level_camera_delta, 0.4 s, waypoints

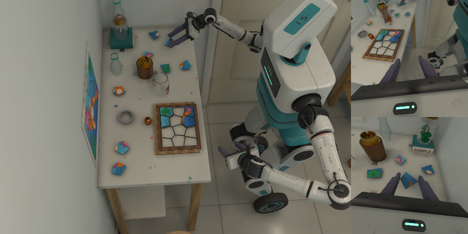R -1 1573 1502, -75 66 -2, -3 0 100, 63. L 251 1526 840, -26 64 72, 94 0 35, 65. Base. Camera 2433, 1 84 54, 100 -2 0

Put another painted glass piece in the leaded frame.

R473412477500513500490 L500500500500500500500 B500500500
